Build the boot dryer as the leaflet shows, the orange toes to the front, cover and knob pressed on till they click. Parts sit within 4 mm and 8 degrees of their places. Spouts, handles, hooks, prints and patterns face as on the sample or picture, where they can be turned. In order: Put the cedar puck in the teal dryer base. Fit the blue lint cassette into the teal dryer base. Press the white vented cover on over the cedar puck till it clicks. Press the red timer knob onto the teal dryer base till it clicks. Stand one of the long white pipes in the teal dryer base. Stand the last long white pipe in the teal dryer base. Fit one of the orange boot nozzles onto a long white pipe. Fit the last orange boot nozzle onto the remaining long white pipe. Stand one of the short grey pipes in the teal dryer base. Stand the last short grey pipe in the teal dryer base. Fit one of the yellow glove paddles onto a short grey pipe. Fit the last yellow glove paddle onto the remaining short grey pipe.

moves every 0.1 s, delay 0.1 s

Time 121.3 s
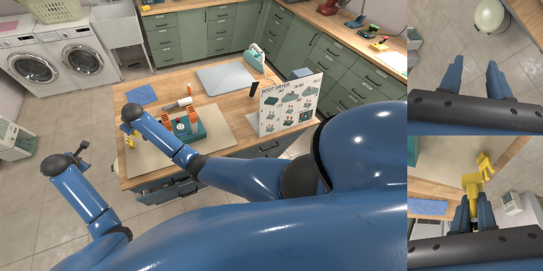C558 R407661359457587525451500413014e494634299 L356674317466586537575549455040e427653241

R522492545500485500500
R527495542500484500500
R532497539500484500500
R536498536500485500500
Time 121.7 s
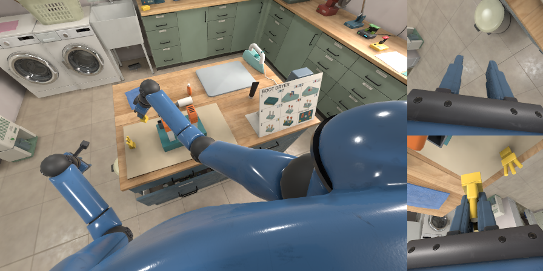C558 R417658379452587513473500404014e497626314 L356674317466586537575549455040e427653241

R540499532501485500500
R544501527501484500500
R546502523500484500500
R548503518500485500500
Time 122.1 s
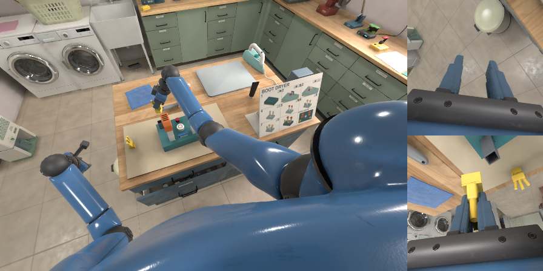C558 R434658394450586502497500400014e505620325 L356674317466586537575549455040e426653241

R550505514500485499500
R551505510500484499500
R551506506500484500500
R551509503500486500500
